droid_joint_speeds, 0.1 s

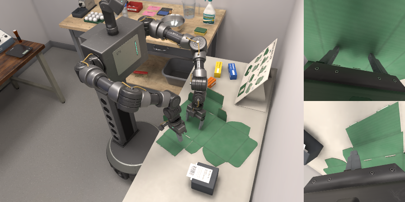R joints 99 13 -124 92 -58 -7 97, 585 -148 72, 24 -5 -97, -92 30 -25, 0. L joints 85 6 -113 72 -54 10 61, 565 28 17, -3 -24 -97, 99 -13 0, 90. Torso joints 794. Base. Camera 1085 -848 1292, -48 50 -72, 79 61 -11

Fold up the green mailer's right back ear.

[-0.36, -0.02, 0.10, -0.86, 0.03, 0.09, -0.71, 1.00, 0.02, 0.00, -0.01, 0.02, 0.00, 0.01, 0.02, 0.18, -0.008, 0.000, 0.000, 0.00]
